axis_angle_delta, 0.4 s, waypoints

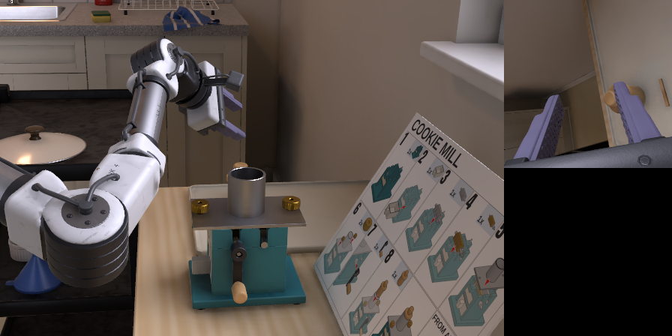R 748 238 201, 62 54 -57, 0 -73 -68, 50. Base. Camera 593 -932 554, 15 92 -35, 99 -15 2

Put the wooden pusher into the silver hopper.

position: 0.5 5.0 -3.9; rotation: -0.83 -0.37 0.41 25.9
base: 0.0 0.0 0.0
